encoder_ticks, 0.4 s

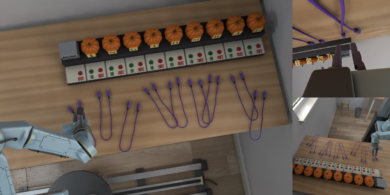R joints -2 57 -57 133 92 96 9, 479 -230 52, 74 9 -67, -10 99 2, 22. Torso joints 531. Base. Camera 330 -474 1200, 15 -3 -99, -17 -99 0
2029,2699,1398,3556,3094,3142,2147,22,531,0,0,2048

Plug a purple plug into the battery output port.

2004,2737,1403,3521,3149,3119,2205,22,531,0,0,2048
